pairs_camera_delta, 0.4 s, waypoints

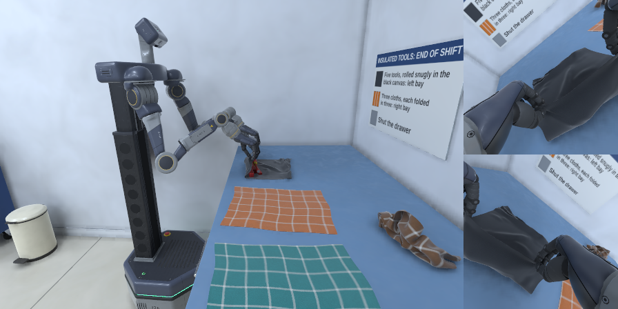R 93 14 1181, 16 92 35, 99 -14 -9, 0, tips 15 46 122, 22 56 125, 4 56 124, -13 52 121, -28 54 110. L 119 -35 1380, 15 97 22, -97 10 22, 0, tips 15 -46 121, 22 -55 126, 5 -54 124, -13 -50 121, -27 -52 109. Base. Camera 1282, -4 -95 -30

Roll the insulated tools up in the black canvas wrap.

R: position x=+19 y=+3 z=+0 rotation rx=+0.6 ry=-1.0 rz=+2.9 grip=+1 thumb thumb_x=+2 thumb_y=+11 thumb_z=-5 index index_x=-1 index_y=-11 index_z=-4 middle middle_x=+0 middle_y=-2 middle_z=-1 ring ring_x=+0 ring_y=+0 ring_z=+0 little little_x=+0 little_y=+0 little_z=+0 | L: position x=+17 y=+1 z=-1 rotation rx=+0.5 ry=-0.9 rz=+2.8 thumb thumb_x=+3 thumb_y=-12 thumb_z=-5 index index_x=-2 index_y=+12 index_z=-4 middle middle_x=-1 middle_y=+2 middle_z=-1 ring ring_x=+0 ring_y=+0 ring_z=+0 little little_x=+0 little_y=-1 little_z=+0 | base forward=+0 left=+0 turn_left=+0.0
